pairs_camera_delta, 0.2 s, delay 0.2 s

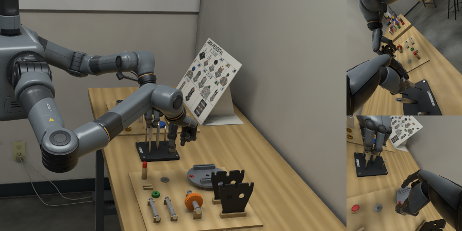R 20 97 1650, -7 92 39, 59 -27 76, 32, tips 17 13 123, 26 79 125, 6 44 75, -13 40 67. L -82 26 1796, 0 93 38, -40 -35 85, 5, tips 17 -34 123, 24 -54 124, 6 -58 125, -14 -43 56. Base. Camera 1723, 6 -92 -39

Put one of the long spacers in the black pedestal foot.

R: position x=+0 y=+0 z=+0 grip=-1 thumb thumb_x=+0 thumb_y=+0 thumb_z=+0 index index_x=+0 index_y=+0 index_z=+0 middle middle_x=+0 middle_y=+0 middle_z=+0 | L: position x=-3 y=+41 z=+16 grip=-5 thumb thumb_x=+0 thumb_y=-11 thumb_z=-3 index index_x=+0 index_y=+1 index_z=-1 middle middle_x=+0 middle_y=+10 middle_z=-5 ring ring_x=+0 ring_y=+0 ring_z=+0 | base forward=+0 left=+0 turn_left=+0.0
